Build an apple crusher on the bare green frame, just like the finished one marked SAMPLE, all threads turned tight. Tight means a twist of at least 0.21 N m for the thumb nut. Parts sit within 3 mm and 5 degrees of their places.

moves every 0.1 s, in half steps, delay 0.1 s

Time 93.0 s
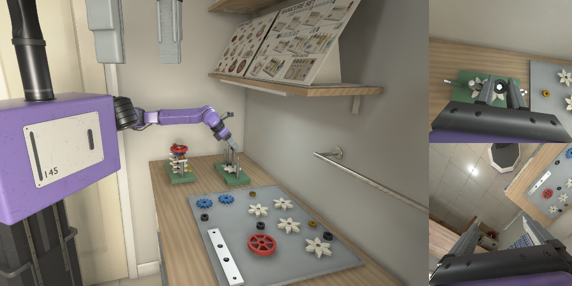C518 R483504328500600500540500592094e407482343 L531605553562576517526500403029e414565536

hold
hold
L500520500
L500542500
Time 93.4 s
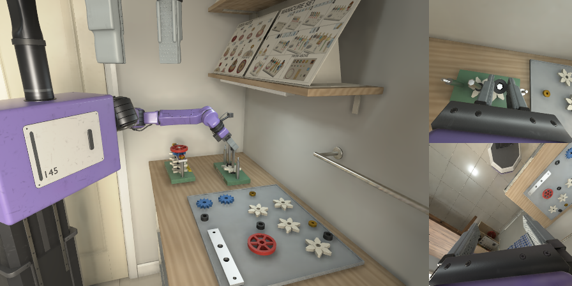C518 R483504328500600500540500592094e407482343 L531606553562576517526500403029e413565536

L500570500
L500584500
L500590500
L498588500
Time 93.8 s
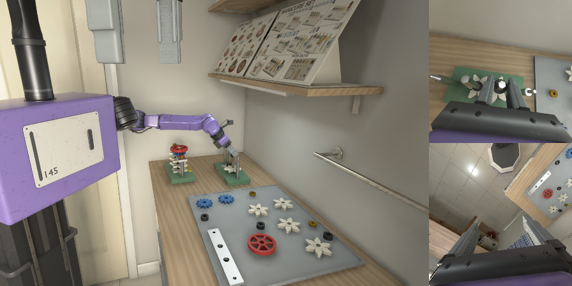C518 R483504328500600500540500592094e407482343 L531619553562577516526500403029e414569535

L498572500
L498556498
L498534498
L500518498500500500510
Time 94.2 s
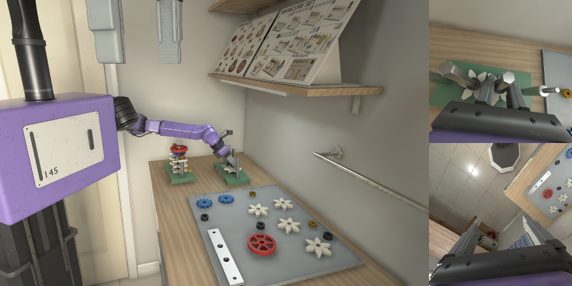C518 R483504328500600500540500592094e407482343 L531629553562577516526500403029e415572534

L500506500
hold
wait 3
L500472500
L500442500
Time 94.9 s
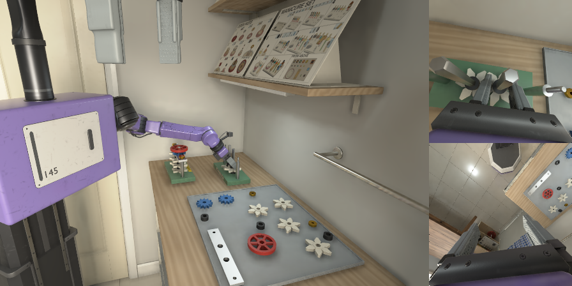C518 R483504328500600500540500592094e407482343 L531630553562576517526500403039e415572534

L500402500
L498378498
L501370494
L502378484500498502500
